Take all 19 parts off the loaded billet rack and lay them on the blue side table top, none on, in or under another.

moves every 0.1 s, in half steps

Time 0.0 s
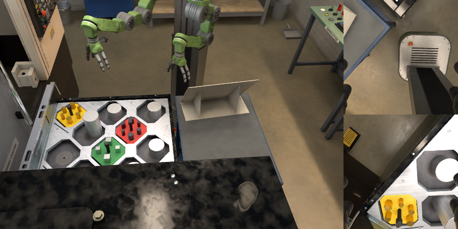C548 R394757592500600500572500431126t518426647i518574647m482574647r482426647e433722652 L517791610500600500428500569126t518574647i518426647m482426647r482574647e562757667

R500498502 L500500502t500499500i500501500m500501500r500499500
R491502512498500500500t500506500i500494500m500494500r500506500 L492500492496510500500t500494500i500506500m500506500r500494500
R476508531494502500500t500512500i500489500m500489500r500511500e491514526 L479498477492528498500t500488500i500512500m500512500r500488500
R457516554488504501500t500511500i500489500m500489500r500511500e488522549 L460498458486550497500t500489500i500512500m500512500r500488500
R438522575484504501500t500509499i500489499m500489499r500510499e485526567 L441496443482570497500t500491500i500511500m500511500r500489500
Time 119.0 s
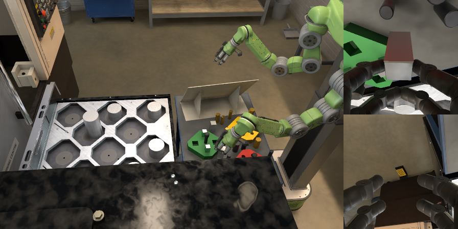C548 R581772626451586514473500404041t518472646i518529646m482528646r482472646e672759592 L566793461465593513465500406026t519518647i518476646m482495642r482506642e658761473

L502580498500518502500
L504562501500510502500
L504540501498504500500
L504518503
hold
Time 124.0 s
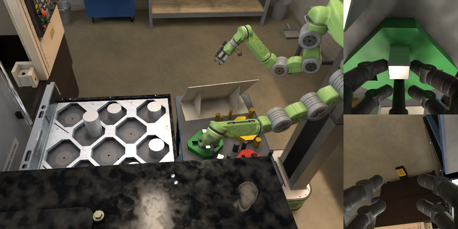C548 R581772626451586514473500404041t518472646i518529646m482528646r482472646e672759592 L554806479497593538400500493023t519516647i518477647m482484647r482516646e632746471

Lt500492497i500518495m500513495r500488496
Lt500487494i500527490m500518491r500482492
Lt500482492i500526489m500520490r500480490
L502482500t500481492i500525490m500514494r500485493
L502462500r500487494
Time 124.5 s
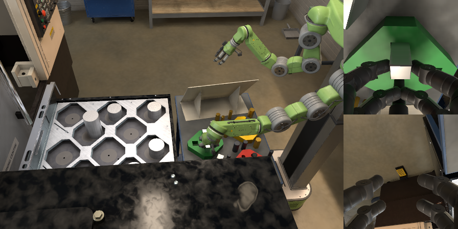C548 R581772626451586514473500404041t518472646i518529646m482528646r482472646e672759592 L554804479497593538400500493019t519517646i518481646m482495642r482506642e632745471

L504434499
L506410501i500526489e498478500
L528412513e511498506
L558436529
L582464542
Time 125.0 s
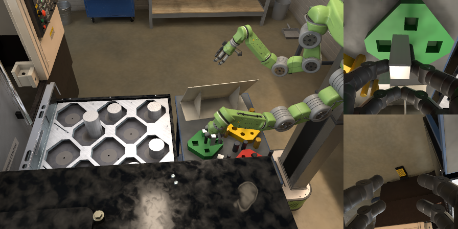C548 R581772626451586514473500404041t518472646i518529646m482528646r482472646e672759592 L561786483495593537400498492019t519516646i518481647m482495642r482506643e636746473

L593486548
L598498553
L596504553
L578530541
L556564529
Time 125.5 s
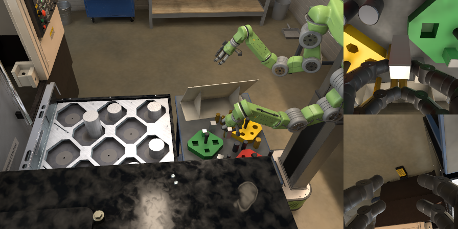C548 R581772626451586514473500404041t518472646i518529646m482528646r482472646e672759592 L584789495495593537400498492019t519516646i518481647m482495642r482506643e657756480

L530586516
L511588504
L502568498
L502544498
L504520499
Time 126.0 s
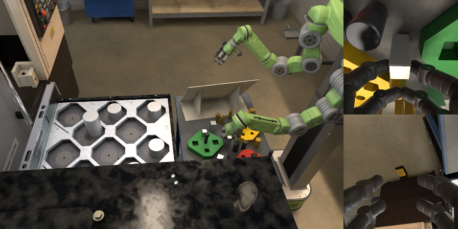C548 R581772626451586514473500404041t518472646i518529646m482528646r482472646e672759592 L586807496497592538400500493019t519516646i518481647m482495642r482506643e663766481

hold
hold
hold
hold
hold
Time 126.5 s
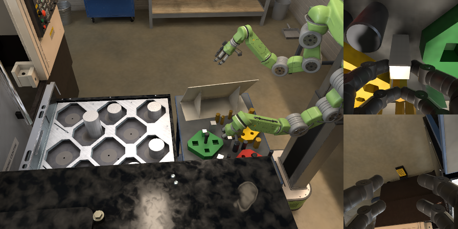C548 R581772626451586514473500404041t518472646i518529646m482528646r482472646e672759592 L586807496497593538400500493019t519516646i518481647m482495642r482506643e663767481

L502500500t500489496i500517494m500508496r500492496
Lt500498499i500503499m500501499r500499499
L502500500t500501500i500499500m500499500r500501500
Lt500501500i500498500m500499500r500501500
Lt500502500i500498500m500498500r500502500
L502496500t500502500i500498500m500498500r500502500
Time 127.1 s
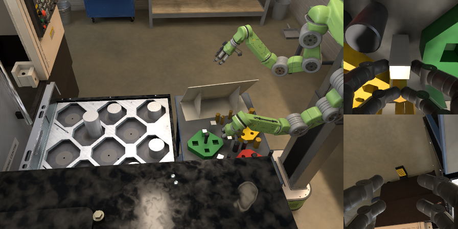C548 R581772626451586514473500404041t518472646i518529646m482528646r482472646e672759592 L586808496497593538400499493024t519519647i518479647m482493643r482508643e663767481

L502484500t500508500i500494500m500488502r500511502
L500468500t500512500i500489500m500480503r500519503
L491448502t500513500i500488500m500478503r500521503
L474434507t500508500i500493500m500484502r500516502
L449446513m500491501
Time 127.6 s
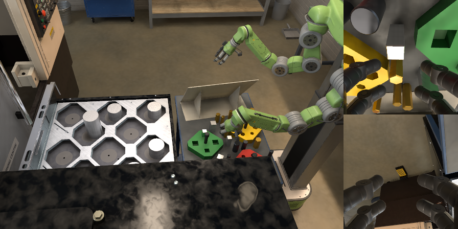C548 R581772626451586514473500404041t518472646i518529646m482528646r482472646e672759592 L583798497497593538400499493050t519533647i518467647m482471646r482529646e659762481

L425466519
L415480521m500498500r500502500
L412482522
L415484521r500501500
L421484520
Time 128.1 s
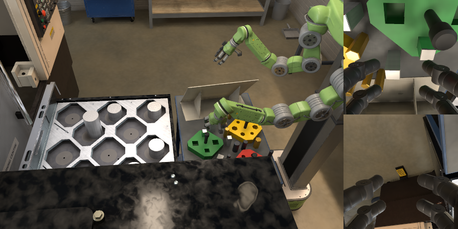C548 R581772626451586514473500404041t518472646i518529646m482528646r482472646e672759592 L561792503498593538400501493051t519534647i518467647m482467646r482533647e639749482

L442486516
L462490509
L483496503
hold
L502498498
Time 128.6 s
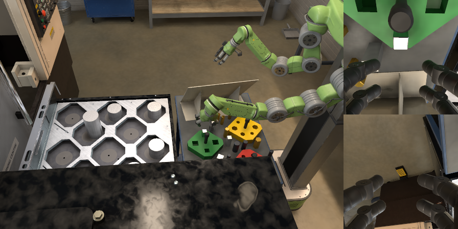C548 R581772626451586514473500404041t518472646i518529646m482528646r482472646e672759592 L552790505497593538400500493051t519534647i518467647m482467646r482533647e630742483

hold
L502504500t500497500i500504499m500503500r500497500
L502532500t500495500i500506499m500505500r500495500
L502558502t500495500r500495500
L502568502t500495500i500505500m500505500r500495500
